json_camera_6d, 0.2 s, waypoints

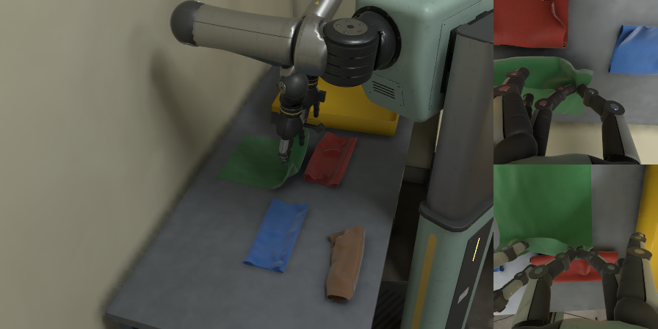R 171 -122 1596, -4 77 64, 37 -59 72, 0, tips 0 -8 146, 23 87 141, 0 8 147, -23 78 145. L 113 -28 1482, -3 76 65, -37 59 -72, 0, tips 0 11 146, 23 -77 145, 0 -6 148, -23 -78 145. Base. Camera 998, -7 -79 -61
{"right": {"position": [0.171, -0.122, 1.596], "rotation": [-0.927, -0.267, 0.264, 0.373, -0.586, 0.719], "gripper": 0.000, "thumb": [0.000, -0.008, 0.146], "index": [0.023, 0.087, 0.141], "middle": [0.000, 0.008, 0.147], "ring": [-0.023, 0.078, 0.145]}, "left": {"position": [0.113, -0.028, 1.482], "rotation": [0.927, 0.264, -0.266, -0.373, 0.590, -0.716], "gripper": 0.000, "thumb": [0.000, 0.011, 0.146], "index": [0.023, -0.077, 0.145], "middle": [0.000, -0.006, 0.148], "ring": [-0.023, -0.078, 0.145]}, "base": [0.000, 0.000, 0.000]}

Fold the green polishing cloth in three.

{"right": {"position": [0.166, -0.110, 1.610], "rotation": [-0.927, -0.217, 0.305, 0.374, -0.584, 0.721], "gripper": 0.000, "thumb": [0.000, 0.010, 0.136], "index": [0.023, 0.088, 0.140], "middle": [0.000, -0.019, 0.132], "ring": [-0.023, 0.078, 0.145]}, "left": {"position": [0.107, -0.015, 1.496], "rotation": [0.924, 0.223, -0.309, -0.381, 0.593, -0.709], "gripper": 0.000, "thumb": [0.000, -0.009, 0.136], "index": [0.023, -0.077, 0.145], "middle": [0.000, 0.023, 0.131], "ring": [-0.023, -0.078, 0.145]}, "base": [0.000, 0.000, 0.000]}
